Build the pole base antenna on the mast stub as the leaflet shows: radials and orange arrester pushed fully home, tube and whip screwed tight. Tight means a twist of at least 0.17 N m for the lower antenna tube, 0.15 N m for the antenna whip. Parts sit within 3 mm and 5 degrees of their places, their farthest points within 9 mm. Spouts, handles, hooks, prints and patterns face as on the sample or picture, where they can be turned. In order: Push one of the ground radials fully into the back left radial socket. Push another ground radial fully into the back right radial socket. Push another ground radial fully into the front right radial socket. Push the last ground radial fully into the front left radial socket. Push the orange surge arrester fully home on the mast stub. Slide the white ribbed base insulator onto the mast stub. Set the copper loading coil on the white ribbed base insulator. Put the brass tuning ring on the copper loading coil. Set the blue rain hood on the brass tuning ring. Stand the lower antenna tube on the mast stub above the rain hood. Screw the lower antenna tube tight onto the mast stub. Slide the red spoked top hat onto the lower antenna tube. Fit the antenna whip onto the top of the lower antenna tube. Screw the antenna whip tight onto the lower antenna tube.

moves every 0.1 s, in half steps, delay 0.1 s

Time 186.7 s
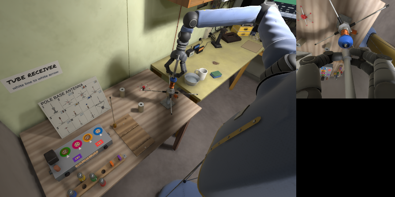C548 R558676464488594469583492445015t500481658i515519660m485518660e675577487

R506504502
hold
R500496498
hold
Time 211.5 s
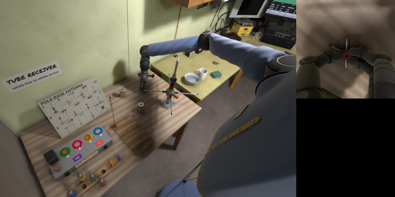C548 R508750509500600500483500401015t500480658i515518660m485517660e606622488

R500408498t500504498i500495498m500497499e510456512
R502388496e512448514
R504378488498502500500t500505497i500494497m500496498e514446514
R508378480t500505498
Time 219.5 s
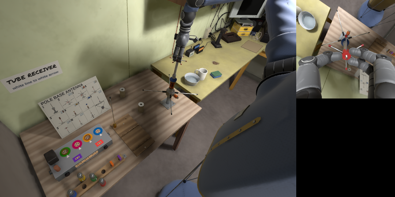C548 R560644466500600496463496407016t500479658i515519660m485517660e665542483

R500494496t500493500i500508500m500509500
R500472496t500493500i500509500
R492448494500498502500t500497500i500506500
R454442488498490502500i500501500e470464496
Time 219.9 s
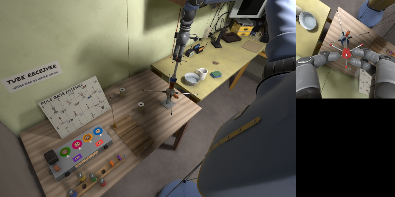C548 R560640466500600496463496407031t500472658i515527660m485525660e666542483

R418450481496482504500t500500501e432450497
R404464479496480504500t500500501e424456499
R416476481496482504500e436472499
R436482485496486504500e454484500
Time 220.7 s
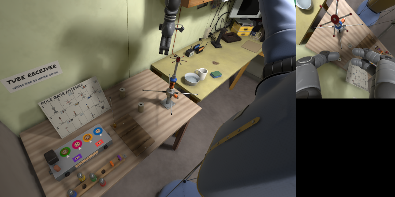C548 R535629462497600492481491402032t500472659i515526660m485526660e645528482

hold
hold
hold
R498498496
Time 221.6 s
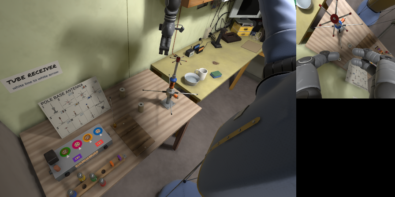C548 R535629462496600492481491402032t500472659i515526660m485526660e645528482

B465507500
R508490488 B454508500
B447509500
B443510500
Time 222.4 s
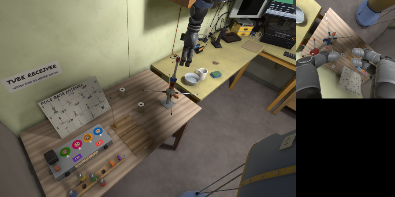C548 R562629434496600492481491402032t500472659i515526660m485526660e671528455

B492502499
hold
hold
hold
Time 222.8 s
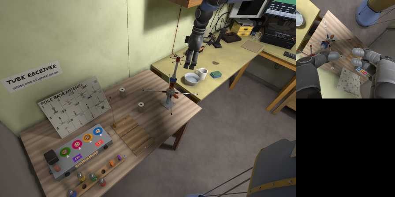C548 R565630431496600492481491402032t500472659i515526660m485526660e674528451

hold
hold
hold
hold
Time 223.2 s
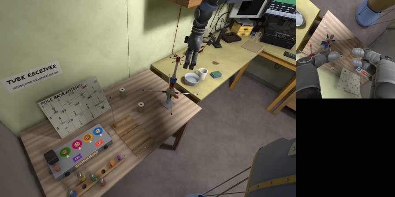C548 R565629430496600492481491402032t500472659i515526660m485526660e675528451

hold
hold
R478522492500494502500
R456550486498488504500
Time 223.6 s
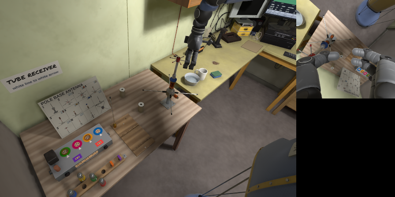C548 R565630431496600492481491402032t500472659i515526660m485526660e675528451

R436572483496482504500e436522513
R422584483496478506500
R418590483498478508500
R418594483498478510500e424544513
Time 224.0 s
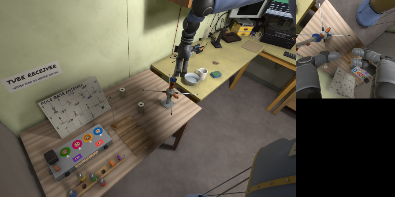C548 R552644428495599488494488401032t500472659i515526660m485526660e660532453

R420592481496478510500e422542509
R420590481496478510500
R418592481498478512500
R418592483498478512500
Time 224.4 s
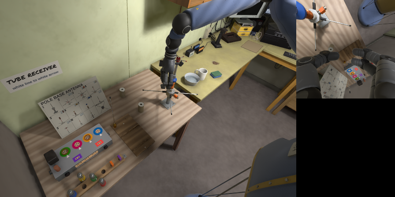C548 R533665425493599484511485402032t500472659i515526660m485526660e640540454

R418594483498478512500e418556497
R416594483498478512500
R416594481500478512500
R418592481500478512500
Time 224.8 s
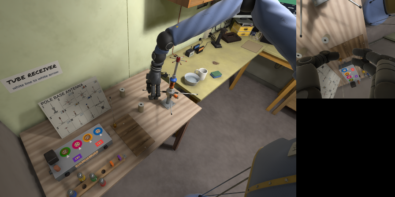C548 R515686422489597480529484406032t500472659i515526660m485526660e621552453

R418592483498478512500e420568483
R418592483498478512500e418568477
R418592483500478512500e418576473
R416594483500478514500e418578467
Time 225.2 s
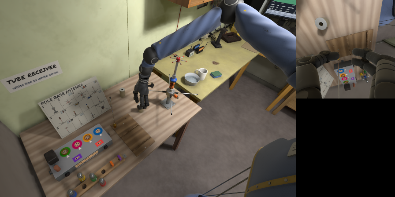C548 R497707418486596476546485412032t500472659i515526660m485526660e602566449

R416594483500478514500
R418592483500478514500
R424584483502482512500e440600463
R434574485502484512500e452600468
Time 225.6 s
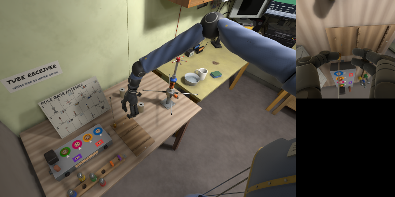C548 R478727415483595472561488422032t500472659i515526660m485526660e585582441

R448558490500486510500e464584470
R460542492500490508500e474568474
R478522494e486544484
Re498522494
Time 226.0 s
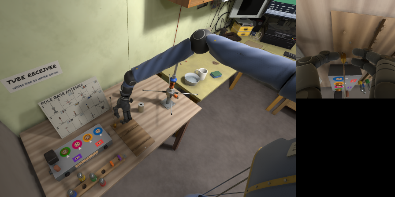C548 R466741413481593470570491429032t500472659i515526660m485526660e577599435

R502498498502500502500
hold
hold
hold
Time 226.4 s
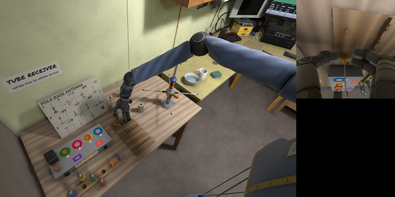C548 R465742412480593470570493429032t500472659i515526660m485526660e577600435

hold
hold
R502496500
hold
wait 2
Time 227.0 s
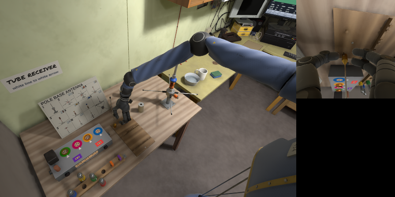C548 R465742413480593470570493429032t500472659i515526660m485526660e577600435

R486504484
R472512470
R464520462
R464524462
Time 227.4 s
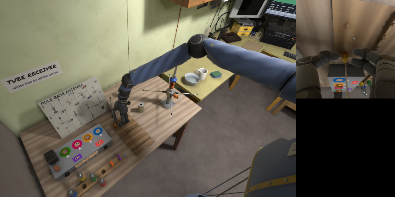C548 R461744409480593470570493429032t500472659i515526660m485526660e574602432

R476526472
R488522484
R496512492
hold
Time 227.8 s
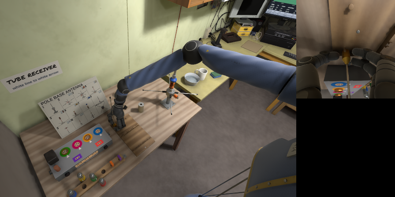C548 R457750404480593470570493429032t500472659i515526659m485526660e568608426

hold
Rt500504500i500497501m500496501
Rt500505500i500496501
Rm500495500
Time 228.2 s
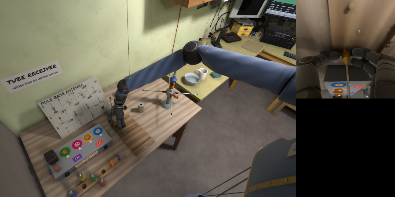C548 R457750404480593470570493429031t500473659i515526659m485526660e568608426

Rt500503500i500496501m500495500
Rt500503500i500496501m500495500
Rt500503500i500496501m500495500
Rt500503500i500496501m500495500
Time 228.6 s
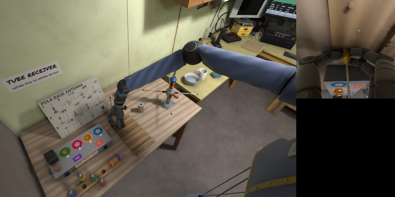C548 R456750404480593470570493429019t500478659i515521659m485519660e568608426

Rt500503500i500496501m500495500
Rt500504500i500496501m500495500
Rt500504500i500500501m500495500
Rt500499499m500495499
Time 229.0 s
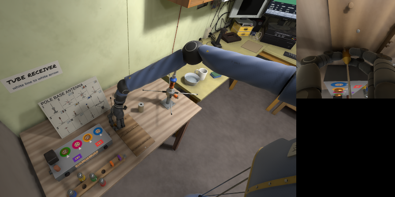C548 R456750404480593470570493429012t500481659i515518660m485513660e568608426

Rt500500499i500499500m500499499
Rt500502498i500497499m500499499
Rt500505497i500496499m500499498
Rt500505497m500497498
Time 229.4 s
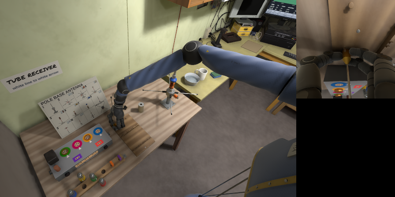C548 R456750404480593470570493429011t500481659i515518659m485512660e568608426

Ri500496499
Rt500504499
Ri500495499
hold
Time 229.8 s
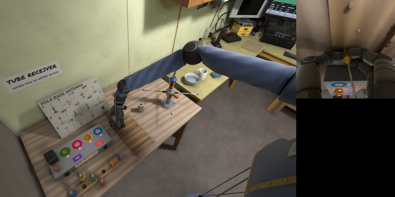C548 R456750404480593470570493429010t500483658i515518659m485511659e568608426

R502496498
R504474500
R508444502502502500500
R524414512502504500500t500503499m500498500e524438532
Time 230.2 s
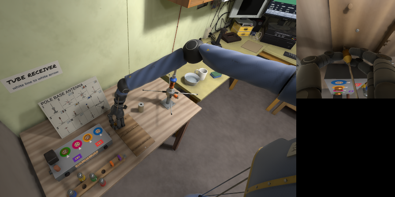C548 R457746405479593471570493429009t500483658i515518660m485511659e569607427

R540398522500504500500t500502500m500499500
R556392532498506500500
R562398535498508498500t500503499i500495497m500498499
R564398539500508498500
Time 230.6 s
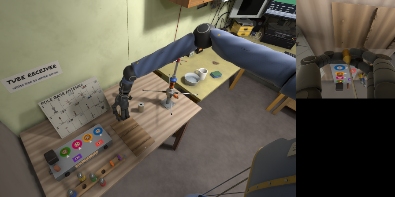C548 R467725410478593472567494426009t500483659i515518660m485511660e580591438

R564400537500506498500t500504498
R566402537500508498500i500494497m500497499e576438539
R566400537498508498500e574440533
R566400537498508498500e576442529
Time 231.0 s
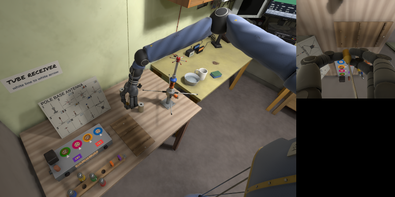C548 R480704419476594474562494422009t500483658i515518660m485511660e598576448

R566400539500508498500
R566402539500508498500
R564400539498506498500
R564400537498506498500e576452513
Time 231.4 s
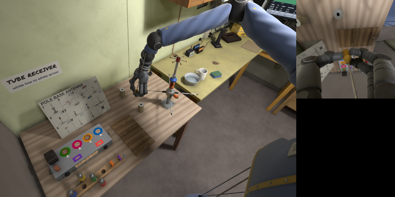C548 R495683428474594476557494418009t500483658i515518660m485510660e617564455

R566398537500508498500e576450509
R566398537500508498500e578456507
R566398539498508498500e578462505
R566402539498508498500e574468503
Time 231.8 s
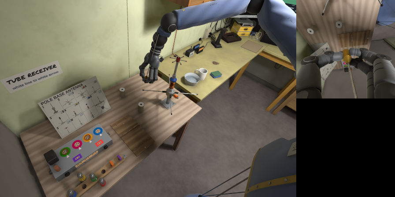C548 R507664436473594477552494415009t500483658i515518660m485510660e637553457

R568402541500508498500e576468501
R574410543500508498500i500493496e580474499
R580422547500510498500e582482497
R590438553498512498500e590492497
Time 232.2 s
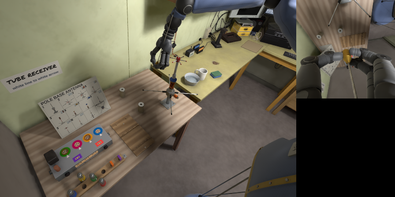C548 R523644445472593478547494412009t500483658i515518660m485510660e656546458

R594456553498512498500
R588476551500510498500
R576490543500508498500
R558494532500508498500
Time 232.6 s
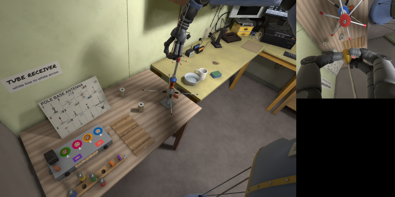C548 R544635458470593480538493408009t500483658i515518660m485510660e676547457

R538496520
R520498508500502498500t500503499m500499500
Ri500494497m500500501
R500496498
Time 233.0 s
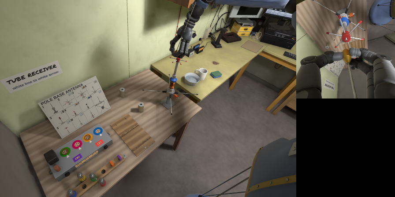C548 R551635463469593481535492407009t500483659i515518660m485510660e685550457

Rm500499500
Rt500502499m500499499
hold
hold
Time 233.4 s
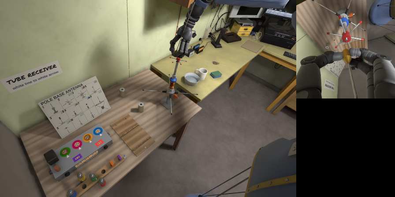C548 R551635463470593481535492407009t500483659i515518660m485511660e685550457

hold
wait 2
R500496494
hold
R500496494
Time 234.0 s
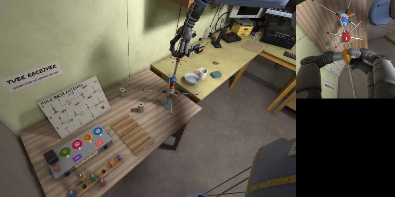C548 R551635463470593481535492407009t500482659i515517660m485510660e684550457

hold
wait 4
R512496502498500496500
R524498506496500492500e494490498
R528498506496500488500
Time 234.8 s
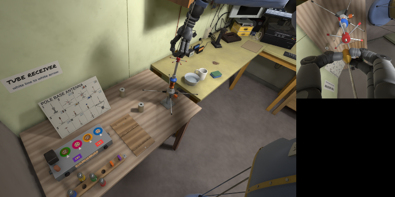C548 R553635463472594480535491407009t500482659i515517660m485510660e684549457

R530498508496500488500
R522504506496500490500
R514506502498500494500
R506504498
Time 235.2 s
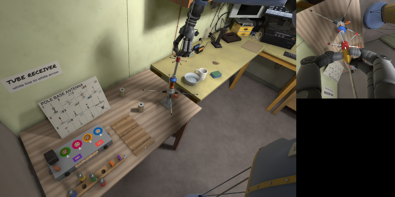C548 R558636465478595477534485407009t500482659i515517660m485510660e683547456

hold
hold
hold
R502498496
R502502496
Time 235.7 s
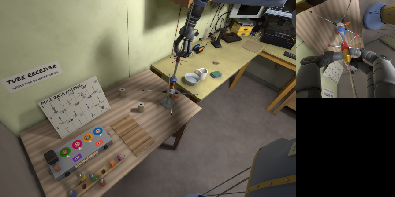C548 R559636465479595477534485407009t500482659i515517660m485510660e683547456

R500504496
R498504494
R498504494
R500506496
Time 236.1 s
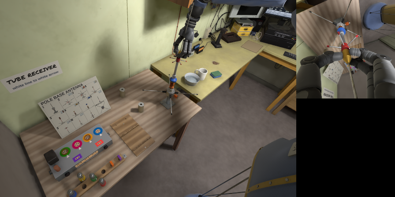C548 R558638465479595477534485407009t500482659i515517660m485510660e682548457

R502506496
R502504496
R502496496t500504499
hold
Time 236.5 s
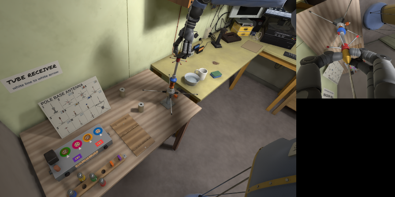C548 R558639465479595477534485407009t500482658i515517660m485510660e682548457

Ri500495497
hold
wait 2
R502496496500536500500t500506498i500493496m500497499
R504498496500572500500t500508497i500491495m500496498
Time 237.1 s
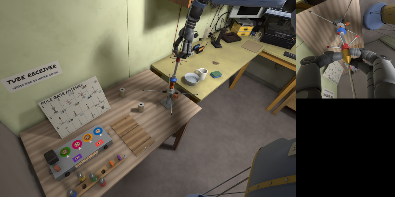C548 R558639465479595477534485407009t500482659i515517660m485510660e682548457

R506496496500584500500t500507497i500491495e548530498
R504496496500588500500t500508497
R504496494502588502500e526512496
R504496492502580502500
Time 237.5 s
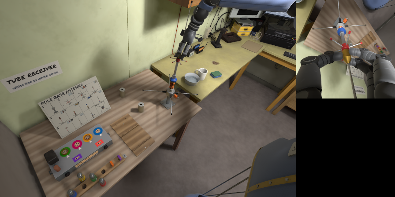C548 R558639466470595492476485404008t500483659i515517660m485510660e691554456

R502492492500550502500
R502490494
R502490494500502500500
hold
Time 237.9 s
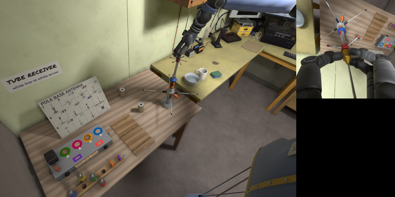C548 R559639467469595504442485420008t500483660i515517660m485510660e693554456

R502490492500500500500
hold
Rt500506497i500493496
R502494492500502500500t500502499i500498499m500499500
R502496492t500499500i500501500m500501500
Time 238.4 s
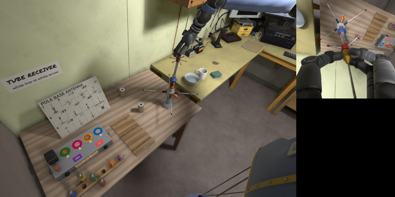C548 R559638467470595505441485420008t500483660i515517660m485510661e693554456

Rt500498500i500503500m500502500
R500498494t500497499i500504500m500504499
Rt500496499i500505500m500504499
R500498496504502502500t500494500i500504500m500511499
